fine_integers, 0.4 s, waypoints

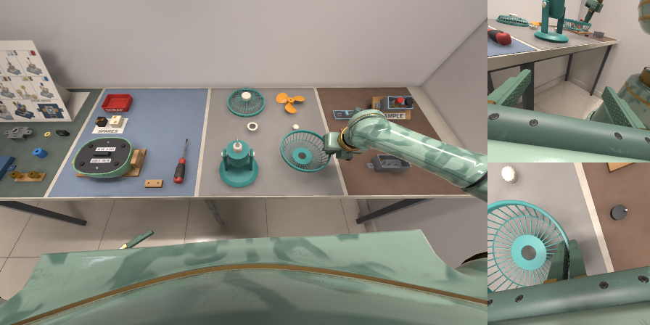R 437 -325 90, 32 -6 -94, -17 -99 0, 5. L 162 255 10, 54 -84 -7, -84 -54 -4, 110. Base. Camera 110 -4 624, 49 -3 -87, -6 -100 0
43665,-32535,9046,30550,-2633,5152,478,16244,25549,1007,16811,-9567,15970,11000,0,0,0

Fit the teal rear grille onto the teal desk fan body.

44105,-24534,22709,31079,1262,5212,0,16249,25565,993,16815,-9566,15968,11000,0,0,0
